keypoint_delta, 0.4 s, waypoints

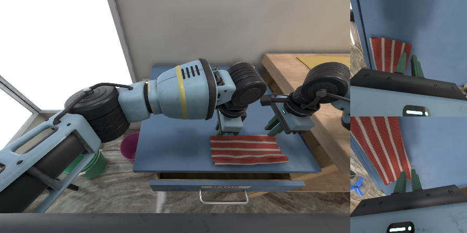R 330 399 251, 0 100 4, 0 -4 100, 15. L 152 400 251, 2 100 5, 5 -5 100, 15. Base. Head 0 52. Camera 571, 0 79 62, 100 0 0

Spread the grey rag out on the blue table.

R468476505497502505497498516 L450479512509494525502501515 B500500500
